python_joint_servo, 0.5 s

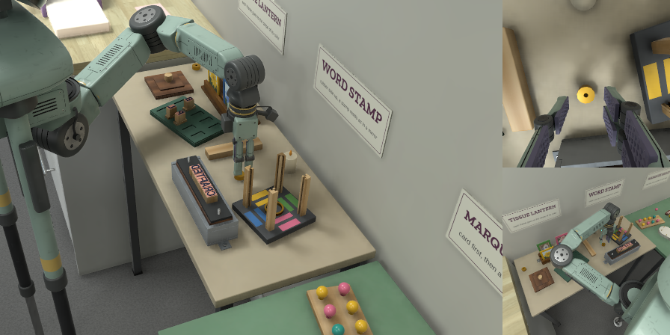R joints -21 108 77 112 68 95 -70, 562 -268 56, 0 0 -100, -40 -91 0, 44. Torso joints 580. Base. Camera -216 -1160 990, 53 57 -63, 76 -64 5
arm.servo_j([-0.371, 1.892, 1.340, 1.959, 1.186, 1.652, -1.226])
arm.gripper.move(0.044)
torso.move(0.580)
base.move(0.000, 0.000, 0.000)

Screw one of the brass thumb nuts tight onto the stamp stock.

arm.servo_j([-0.372, 1.862, 1.388, 1.991, 1.230, 1.612, -1.235])
